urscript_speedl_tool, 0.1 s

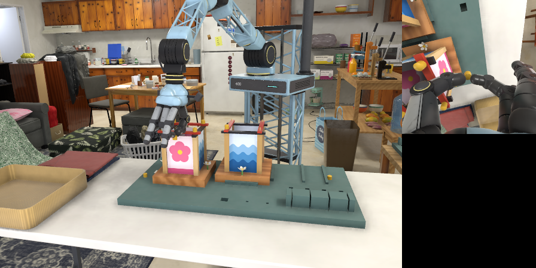R -99 316 1092, -5 100 -7, -49 -8 -87, 8, tips 0 -19 158, 30 100 173, 0 13 160, -30 110 169. Base. Camera 542, -1 27 96, 100 3 0

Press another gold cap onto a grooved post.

speedl(in_tool([0.051, -0.214, -0.138, 0.03, -0.01, 0.19]), a=5)
rq_move(255)
set_thumb([0.000, 0.000, 0.000])
set_index([0.000, 0.000, 0.000])
set_middle([0.000, 0.000, 0.000])
set_ring([0.000, 0.000, 0.000])
set_base([0.000, 0.000, 0.00])
